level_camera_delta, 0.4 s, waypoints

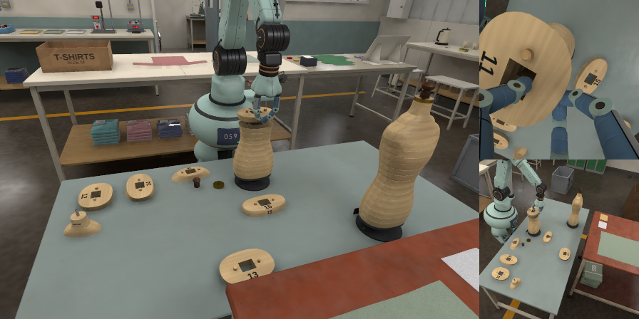R 87 349 903, -4 99 11, 32 12 -94, 20, tips 0 -42 146, 5 3 145, -5 3 145. Base. Camera 635, 2 49 87, 100 -3 0

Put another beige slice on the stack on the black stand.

R502506500502500501504t500523494i476486480m524486481 B500500500
